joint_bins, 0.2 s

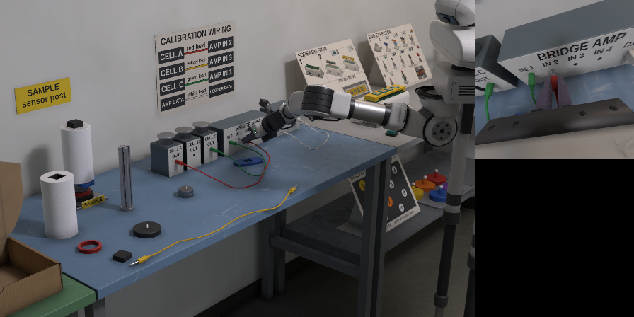R joints -9 105 112 97 -43 -39 98, 807 -420 908, 62 -52 -59, -65 -76 0, 12. Torso joints 616. Base. Camera 767 2127 1759, 3 -94 -34, -100 -3 0

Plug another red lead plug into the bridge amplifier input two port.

136 127 130 114 121 133 135 1 128 128 128 128
